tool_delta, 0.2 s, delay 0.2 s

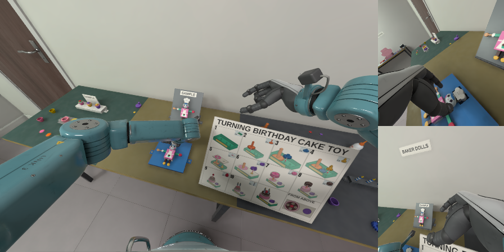R 171 257 331, -72 64 26, 34 0 94, 41, tips 15 8 124, 15 85 126, 6 43 74. L -82 543 379, 6 98 17, 95 0 -31, 29, tips 15 -16 124, 15 -78 126, 6 -44 74. Base. Head 0 48. Camera 606, 0 74 67, 100 0 0

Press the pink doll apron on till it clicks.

R500500500t500499500i500500500m500500500 L502500492500500500501t505498500i500497500m500500500 B500500500 E500500
